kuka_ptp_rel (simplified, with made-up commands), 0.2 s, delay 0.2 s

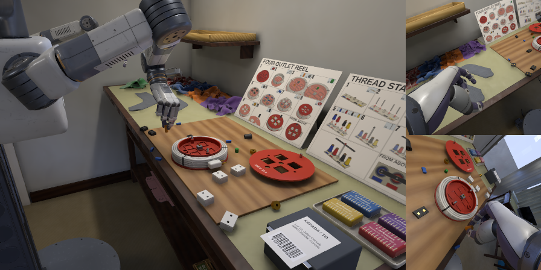R joints 119 25 -121 115 104 -102 156, 419 -176 900, -20 -3 -98, 17 -99 -1, 1, tips 15 34 124, 16 56 125, 6 44 67, -9 40 59, -21 39 54. L joints 70 96 -49 116 114 -68 16, 422 361 1030, -10 -36 -93, -97 23 2, 27, tips 15 -14 124, 21 -77 125, 6 -34 76, -9 -32 67, -20 -34 61. Torso joints 588. Base. Camera 69 -959 1225, 49 78 -39, 85 -53 0

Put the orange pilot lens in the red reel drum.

R: PTP_REL {A1 -0.14, A2 4.84, A3 -2.50, A4 0.35, A5 -4.58, A6 0.57, A7 -3.65}
R: GRIP(0.0)
R: SET_middle({middle_x 0.0, middle_y 0.1, middle_z -0.9})
R: SET_ring({ring_x -0.4, ring_y 0.8, ring_z -1.4})
R: SET_little({little_x -0.2, little_y 0.3, little_z -1.3})
L: GRIP(26.9)
